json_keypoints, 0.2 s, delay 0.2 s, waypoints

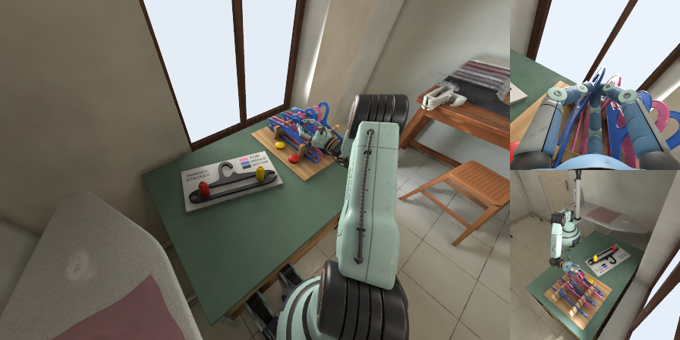R 479 -435 165, 99 9 9, 8 -100 1, 3, tips 0 -12 147, 5 5 146, -8 5 146. Base. Camera 40 163 668, 52 -40 -75, -61 -80 0
{"arm": {"points": [360.3, -445.7, 155.0, 478.5, -424.1, 165.2, 480.4, -446.9, 165.4], "thumb": [0.0, -11.9, 146.7], "index": [5.5, 4.6, 146.1], "middle": [-7.8, 5.0, 145.9]}, "base": [0.0, 0.0, 0.000]}

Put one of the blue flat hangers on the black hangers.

{"arm": {"points": [359.4, -445.4, 155.8, 477.7, -425.2, 166.0, 479.4, -445.1, 166.2], "thumb": [0.0, 2.1, 140.1], "index": [-8.1, -4.3, 136.0], "middle": [6.3, -4.1, 136.5]}, "base": [0.0, 0.1, 0.000]}
